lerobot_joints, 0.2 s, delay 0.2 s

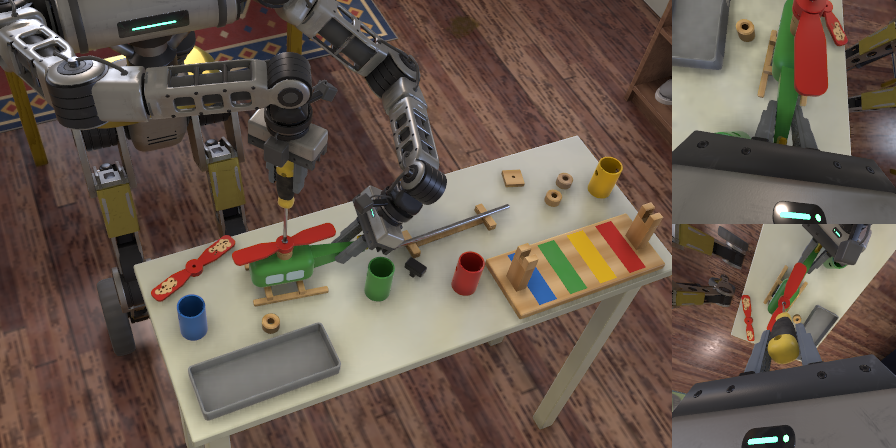R joints 107 -11 -88 61 -75 96 -58, 425 125 288, 1 0 -100, 75 66 0, 33. L joints 30 46 -27 87 -89 89 -77, 437 229 65, -7 -64 -77, -99 11 0, 21. Torso joints 403. Base. Camera 1232 -174 1308, -55 27 -79, 36 93 7
{"right_j1.pos": 106.6, "right_j2.pos": -11.4, "right_j3.pos": -88.2, "right_j4.pos": 61.3, "right_j5.pos": -75.2, "right_j6.pos": 96.4, "right_j7.pos": -57.8, "right_grip.pos": 30, "left_j1.pos": 30.1, "left_j2.pos": 45.8, "left_j3.pos": -27.5, "left_j4.pos": 87.0, "left_j5.pos": -88.9, "left_j6.pos": 89.3, "left_j7.pos": -77.4, "left_grip.pos": 19, "t1.pos": 403.1, "forward.pos": 0.0, "left.pos": 0.0, "turn_left.pos": 0.0}

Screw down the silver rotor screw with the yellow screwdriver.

{"right_j1.pos": 108.2, "right_j2.pos": -11.9, "right_j3.pos": -91.1, "right_j4.pos": 60.4, "right_j5.pos": -72.1, "right_j6.pos": 94.9, "right_j7.pos": -9.9, "right_grip.pos": 21, "left_j1.pos": 30.1, "left_j2.pos": 45.8, "left_j3.pos": -27.5, "left_j4.pos": 87.0, "left_j5.pos": -88.9, "left_j6.pos": 89.4, "left_j7.pos": -77.4, "left_grip.pos": 0, "t1.pos": 402.9, "forward.pos": -0.1, "left.pos": 0.0, "turn_left.pos": 0.0}
